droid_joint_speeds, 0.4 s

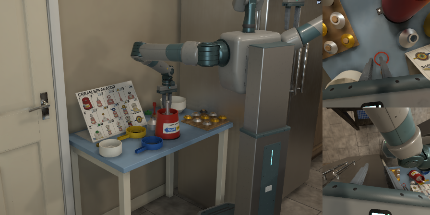R joints 51 135 2 131 154 -108 31, 132 -397 618, 0 0 -100, 0 100 0, 60. L joints 87 26 -118 92 -93 62 -111, 610 142 70, -1 1 -100, -3 100 1, 25. Torso joints 784. Base. Camera -1439 1388 883, 82 -48 -32, -51 -86 0

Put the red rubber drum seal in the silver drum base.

[0.00, 0.00, 0.00, 0.00, 0.00, 0.00, 0.00, 0.53, -0.10, -0.10, -0.01, -0.24, 0.05, -0.06, -0.17, 0.81, 0.000, 0.000, 0.000, 0.000]
